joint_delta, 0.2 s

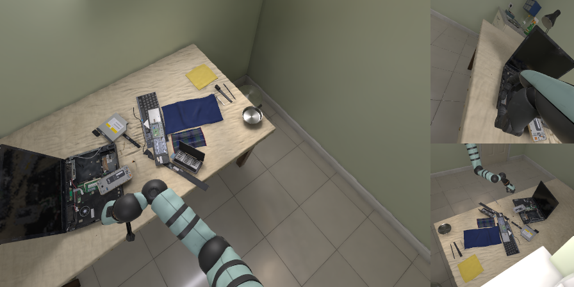R joints -11 19 88 -75 -61 29, 444 259 856, 0 0 -100, 48 88 0, 4, tips 16 33 109, 22 60 110, 5 43 74, -11 40 66, -27 38 60. Torso joints 395. Base. Camera 246 -34 1576, 30 -22 -93, -59 -81 0

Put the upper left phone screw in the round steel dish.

R500500499499500501499t500500500i500500500m500500499r500500500l500499500 B559500500
